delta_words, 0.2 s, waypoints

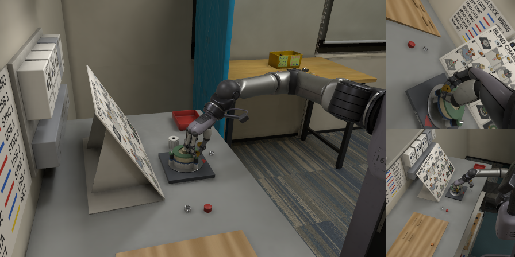R 28 475 825, -9 99 -6, -81 -11 -58, 11, tips 13 28 104, 20 53 105, 4 50 105, -8 34 51. Base. Camera 546, 2 43 90, 100 -4 0

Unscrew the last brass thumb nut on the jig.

R left 1 up 1 ccw 28 close 11t501517493i498489496m500491496r500501498 B500500500
